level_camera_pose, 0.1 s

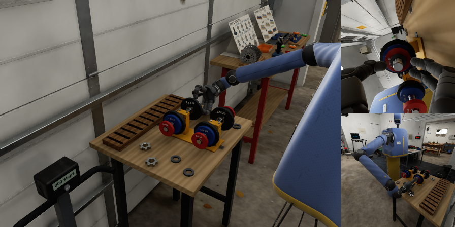R 143 726 1343, -56 2 -83, 33 92 -20, 53, tips 0 -37 160, 15 38 161, -15 38 162. Base. Camera 831, 0 50 86, 100 -1 0
R536682586444502417533592480053t500500500i500500500m500500500 B500500500

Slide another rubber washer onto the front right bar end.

R542681591444519419547587488052t500499501i500500501m500499501
